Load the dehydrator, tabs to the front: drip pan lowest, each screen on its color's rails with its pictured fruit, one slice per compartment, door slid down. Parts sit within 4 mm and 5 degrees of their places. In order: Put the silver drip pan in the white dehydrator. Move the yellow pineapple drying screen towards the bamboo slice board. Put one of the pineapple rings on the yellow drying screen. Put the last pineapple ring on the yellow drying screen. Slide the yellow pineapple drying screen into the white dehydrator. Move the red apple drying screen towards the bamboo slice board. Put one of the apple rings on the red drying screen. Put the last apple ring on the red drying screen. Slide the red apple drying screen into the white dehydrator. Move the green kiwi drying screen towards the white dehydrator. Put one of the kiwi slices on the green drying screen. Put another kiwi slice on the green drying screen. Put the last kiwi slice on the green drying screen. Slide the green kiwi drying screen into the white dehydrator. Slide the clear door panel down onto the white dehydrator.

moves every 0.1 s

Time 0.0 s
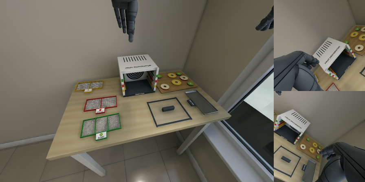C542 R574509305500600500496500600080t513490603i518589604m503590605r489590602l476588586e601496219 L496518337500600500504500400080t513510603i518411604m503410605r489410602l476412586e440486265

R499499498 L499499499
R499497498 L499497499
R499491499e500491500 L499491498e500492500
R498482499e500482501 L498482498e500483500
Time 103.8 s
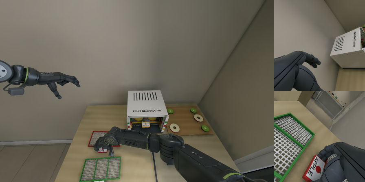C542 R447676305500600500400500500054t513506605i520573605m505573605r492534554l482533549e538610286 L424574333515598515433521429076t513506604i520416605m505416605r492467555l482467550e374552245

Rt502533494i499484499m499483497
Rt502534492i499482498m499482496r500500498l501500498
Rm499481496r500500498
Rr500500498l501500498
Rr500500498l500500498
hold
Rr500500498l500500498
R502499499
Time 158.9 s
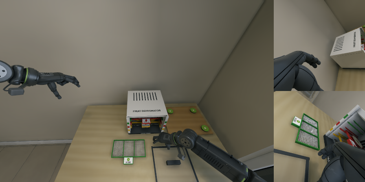C542 R539663308499600500410499544076t512494604i520584605m505583605r492534555l482533550e610607245 L423574333515598515433521429076t513506604i520416605m505416605r492467555l482467550e373552245

R584497532500525499500
R580496538501526499500
R566496551501527499500
R551496565501527500500
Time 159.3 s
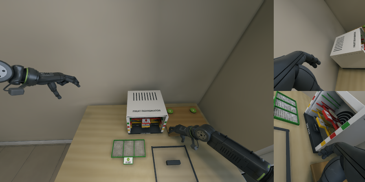C542 R567662323500600500430500571076t512494604i520584605m505583605r492534555l482533550e617598243 L423574334515598515433521429076t513506604i520416605m505416605r492467555l482467550e373552245

R531496577500527500500
R516496584500526500500
R505495588500525499500
R501495588501524499500
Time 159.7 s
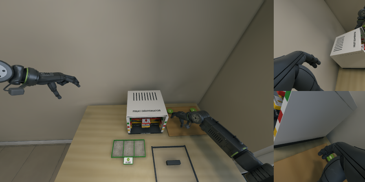C542 R574661350499600499454500589076t512494604i520584605m505583605r492534555l482533550e608605257 L423574333515598515433521429076t513506604i520416605m505416605r492467555l482467550e373552245

R499495584501523499500
R498495577501521499500
R497495561501516499500
R497496544501512499500
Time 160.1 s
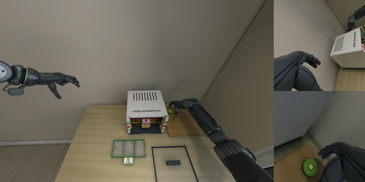C542 R574660373499600499473500596076t512494604i520584605m505583605r492534555l482533550e592607277 L423574333515598515433521429076t513506604i520416605m505416605r492467555l482467550e373552244

R497497525
hold
hold
hold
